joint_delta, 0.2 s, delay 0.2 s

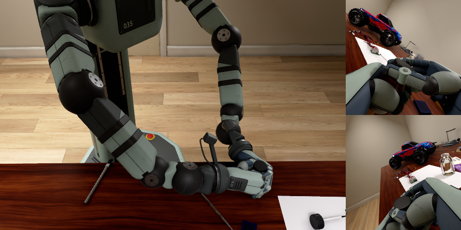R joints 82 27 45 56 -38 -19 3, 647 -69 75, -7 95 -32, 100 8 2, 6, tips 15 24 103, 15 48 103, 5 37 48, -8 36 47. L joints 69 -4 46 45 -33 35 13, 666 -117 42, 45 -89 -9, -89 -45 0, 0, tips 13 -35 98, 17 -40 102, 4 -35 99, -9 -38 101. Torso joints 651. Camera 844 -570 659, -54 54 -65, 71 70 -1

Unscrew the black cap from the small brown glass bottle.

R494483505484495471505494t505543472i508464472m500500505r500499501 L499488499486509482503500t505475485i498521487m501502499r500504498
